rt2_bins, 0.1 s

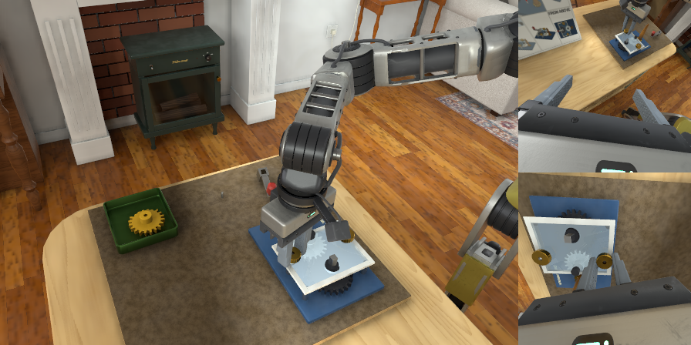R 498 -317 72, 0 0 -100, 100 -2 0, 27. L 353 79 256, 41 -62 -67, -85 -52 -4, 110. Base. Camera 854 -58 601, -55 -53 -64, -72 69 4

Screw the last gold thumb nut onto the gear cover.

0 128 128 128 128 128 88 255 128 128 128 128 128 128 0 128 128 128
